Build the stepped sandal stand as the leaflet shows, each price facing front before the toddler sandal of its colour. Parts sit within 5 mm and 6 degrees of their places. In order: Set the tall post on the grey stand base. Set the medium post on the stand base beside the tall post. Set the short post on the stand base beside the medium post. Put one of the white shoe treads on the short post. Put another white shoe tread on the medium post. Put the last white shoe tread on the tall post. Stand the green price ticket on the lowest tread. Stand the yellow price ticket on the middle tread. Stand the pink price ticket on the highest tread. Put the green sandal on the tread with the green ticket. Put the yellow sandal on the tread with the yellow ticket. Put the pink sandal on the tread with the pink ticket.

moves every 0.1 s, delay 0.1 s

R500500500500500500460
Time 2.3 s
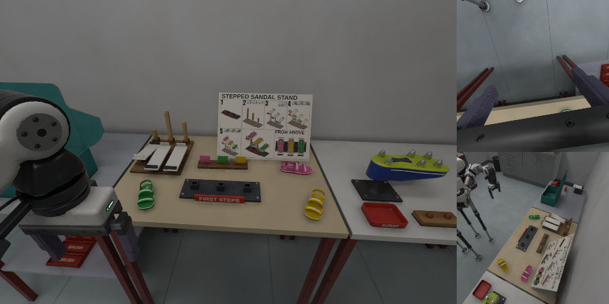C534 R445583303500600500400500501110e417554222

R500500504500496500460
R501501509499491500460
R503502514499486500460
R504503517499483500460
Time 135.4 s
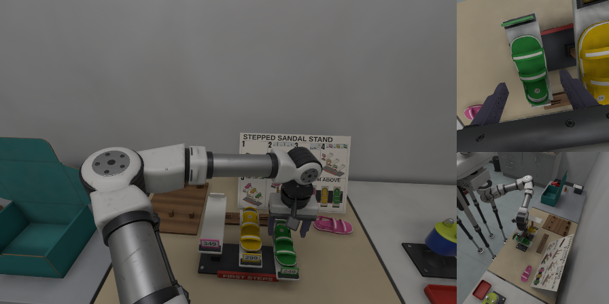C534 R539631347500600500400500507076e452560322

R501531507
R501527503500501500500
R501519501
R500510500
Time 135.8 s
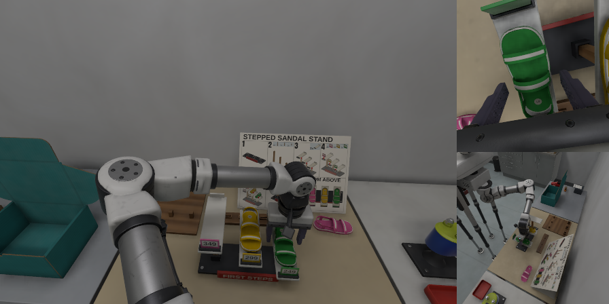C534 R539643350500600500400500509076e454567324

hold
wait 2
R500500500500500500469
hold
hold
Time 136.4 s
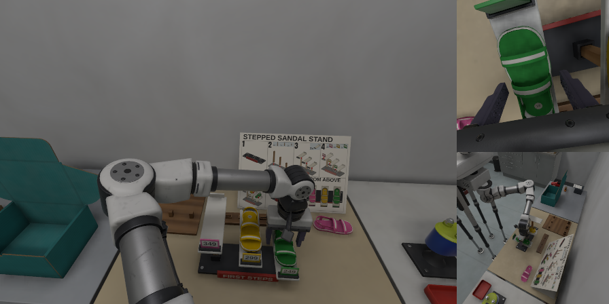C534 R539645350500600500400500509076e454568325

hold
hold
hold
R500496501
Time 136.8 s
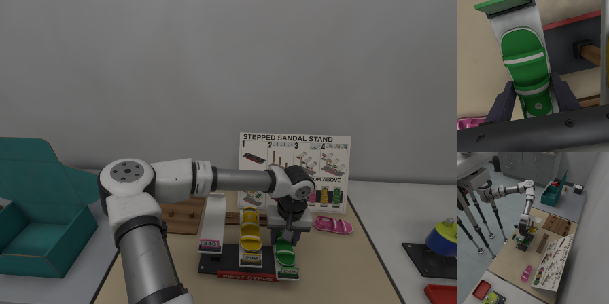C534 R539645350500600500400500509049e454568325

R500490503
R500489504
R500494502
hold
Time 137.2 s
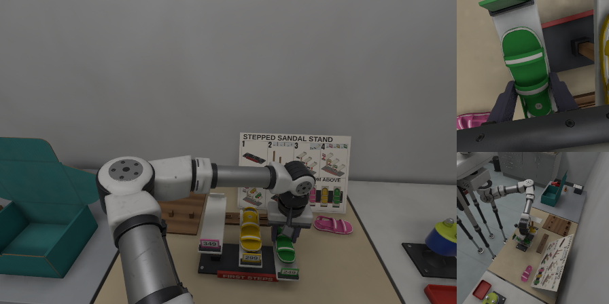C534 R539642351500600500400500509046e454567324

hold
hold
R501501499500499499500
R501504499501498499500
R500507499
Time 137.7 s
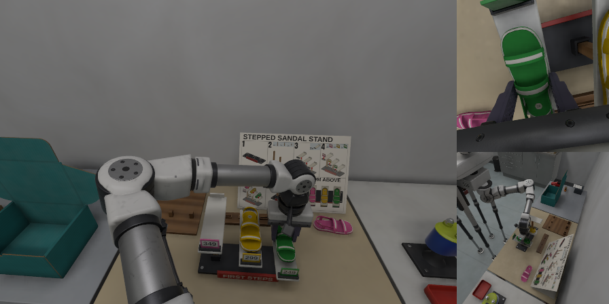C534 R539641351500600500400500508046e454567324

R500508500
R500505500
hold
hold
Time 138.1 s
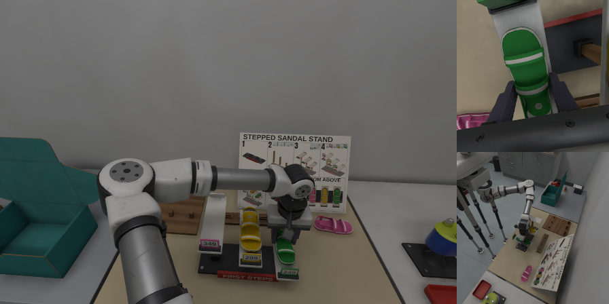C534 R539644351500600500400500507046e454568324

R500500500500500500529
hold
hold
hold
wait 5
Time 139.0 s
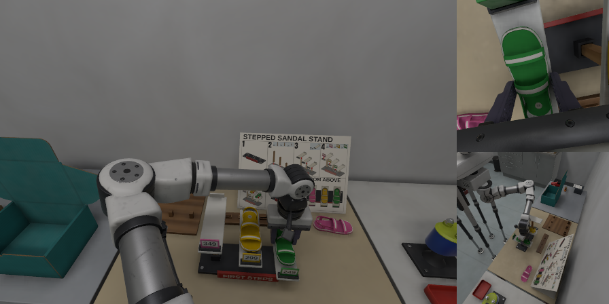C534 R539644351500600500400500507058e454568325

hold
R500498500
R500488500
R500477500
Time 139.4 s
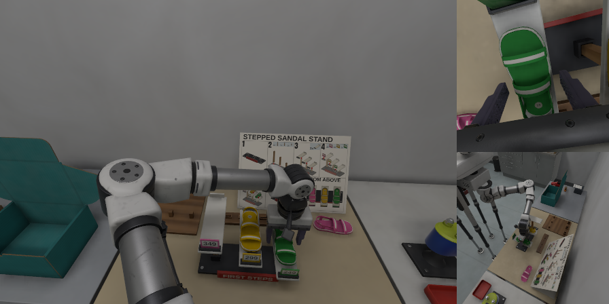C534 R539644351500600501400500507075e454568324

R501472500500497500500
R504473502500494500500
R511477506499489500500
R518482509499484501500
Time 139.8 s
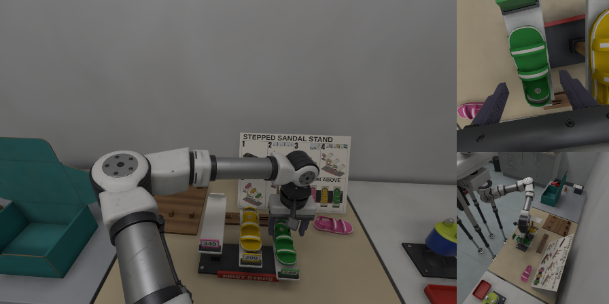C534 R540633351501600501400501503075e454562323

R524489512500482501500
R527496514500482500500
R528502514500482500500
R528505514500482500500
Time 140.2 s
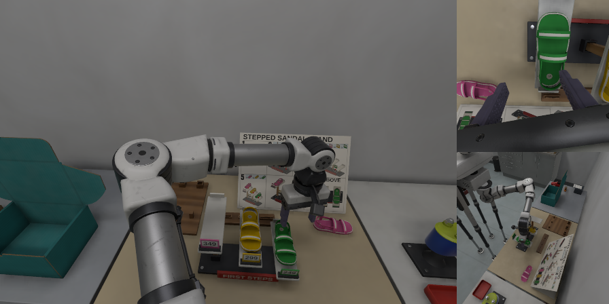C534 R550628356500600500403500477075e464559328

R527507514500482500500
R527509513500482500500
R527509513500482500500
R527509514500482500500
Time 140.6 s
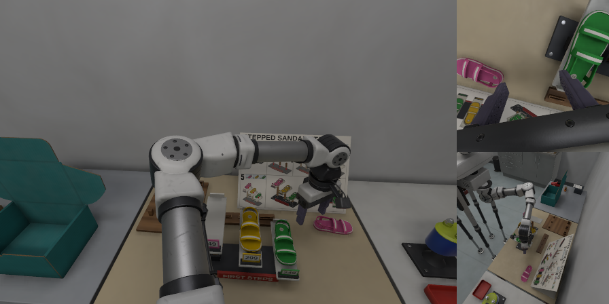C534 R562630362500600500412500452075e477561332

R527509514501482500500
R527510514501481500500
R527509513500481500500
R527510513500482500500
